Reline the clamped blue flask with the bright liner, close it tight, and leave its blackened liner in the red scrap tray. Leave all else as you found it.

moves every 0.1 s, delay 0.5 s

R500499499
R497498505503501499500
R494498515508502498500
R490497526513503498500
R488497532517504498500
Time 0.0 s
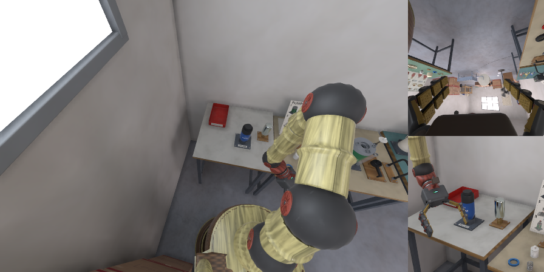C557 R622712289565558450560502580132e569569304

R487496536518504498500
R487496537518505499500
R487497538518506500500
R487497538518506501500
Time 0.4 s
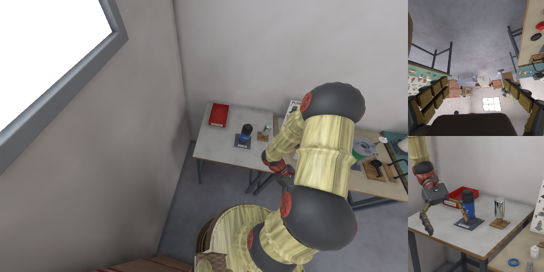C557 R619712297565562455563490577132e566568303

R486497539518507502500
R486497539518507503500
R486497539517508503500
R486498539517508504500
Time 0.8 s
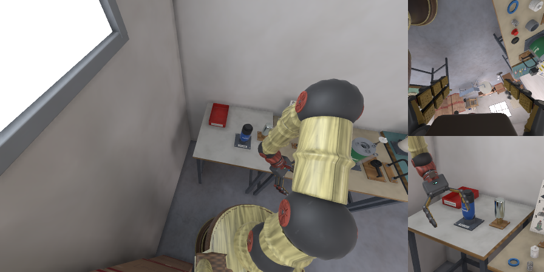C557 R614711311563569466568472568132e561564300

R486498541517509505500
R486498541516509506500
R486498542515510506500
R485498542514511507500
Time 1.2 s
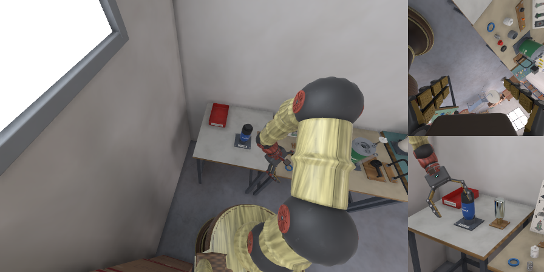C557 R608710330558579479576457549132e558561299

R485499542513511508500
R485499543513511509500
R485500543512512509500
R485499543511513509500
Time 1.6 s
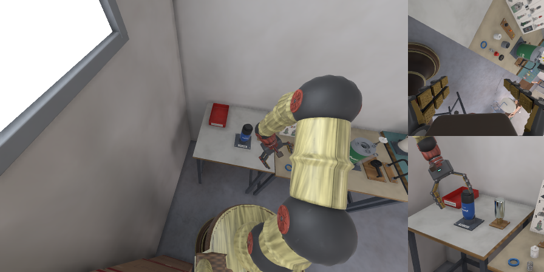C557 R603710346551585489584454530132e557561299

R484500543509513510500
R484500544508513511500
R484501544507514511500
R484501544507514511500
